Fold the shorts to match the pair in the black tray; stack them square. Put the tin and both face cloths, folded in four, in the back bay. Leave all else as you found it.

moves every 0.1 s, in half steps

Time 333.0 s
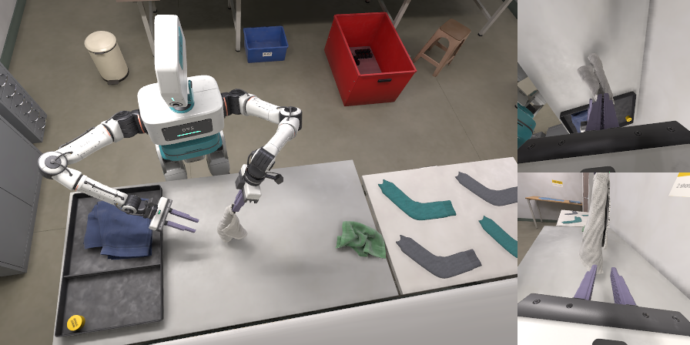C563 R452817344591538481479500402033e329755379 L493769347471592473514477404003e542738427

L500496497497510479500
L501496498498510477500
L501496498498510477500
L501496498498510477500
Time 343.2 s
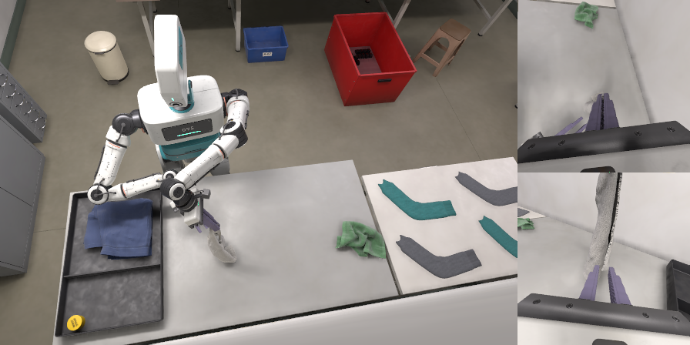C563 R459831344554541426419500441022e350812376 L477784333548585480510472404003e489736406

hold
hold
hold
hold
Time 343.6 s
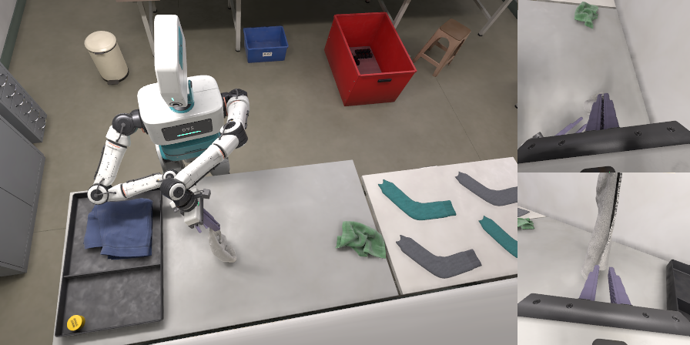C563 R459831344554541426419500441022e350812377 L477784333548585480510472404003e490736406

hold
hold
hold
hold
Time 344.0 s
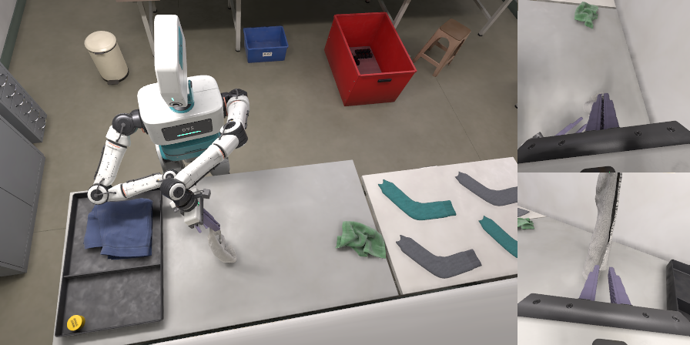C563 R459831344554541426419500441022e350812377 L477784333548585480510472404003e490736406

hold
hold
hold
hold
hold
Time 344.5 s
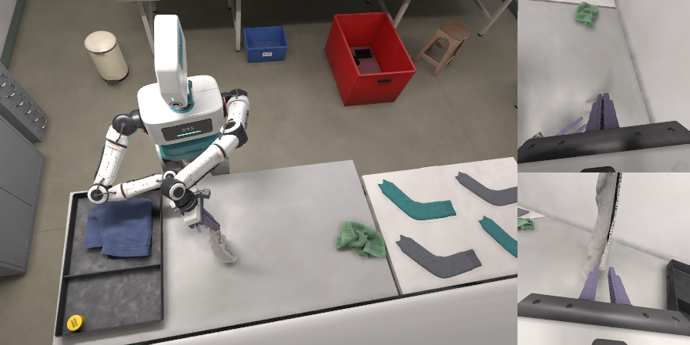C563 R459831344554541426419500441022e350812377 L477784333548585480510472404003e490736406

hold
hold
hold
hold
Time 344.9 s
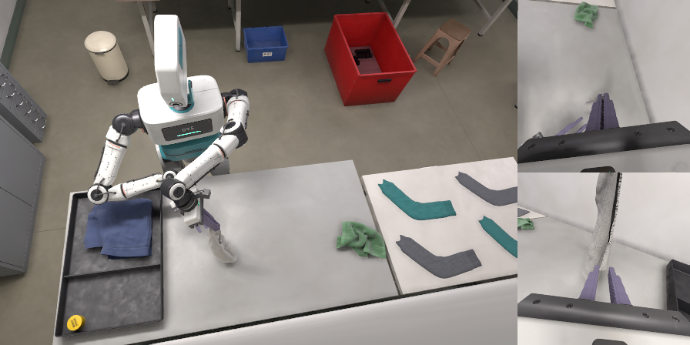C563 R459831344554541426419500441022e350812377 L477784333548585480510472404003e490736406

hold
hold
hold
hold
